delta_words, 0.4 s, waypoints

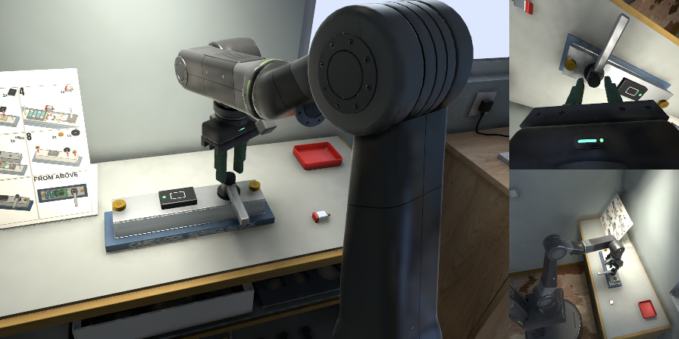R -17 459 640, 0 100 0, -67 0 -74, 38. Base. Camera 587, 4 58 82, 100 -7 0

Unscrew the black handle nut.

R down 11 tipaway 0 close 38 B500500500
